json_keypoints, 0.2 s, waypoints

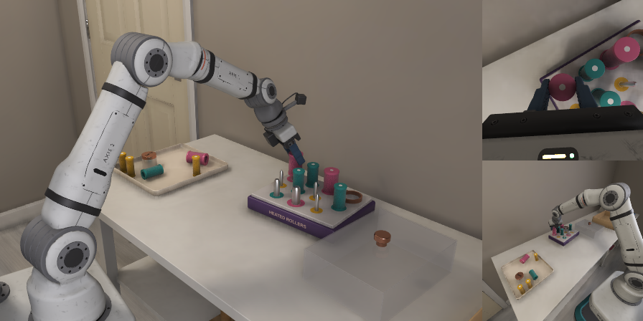R 729 103 116, 49 -9 -87, -19 -98 -1, 39. Camera -99 -916 676, 49 77 -40, 84 -54 -1
{"arm": {"points": [670.7, 113.4, 220.0, 734.6, 131.5, 115.8, 723.2, 73.6, 115.5]}}

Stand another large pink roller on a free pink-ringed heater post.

{"arm": {"points": [670.2, 113.4, 205.2, 733.7, 128.7, 101.0, 723.5, 76.6, 100.7]}}
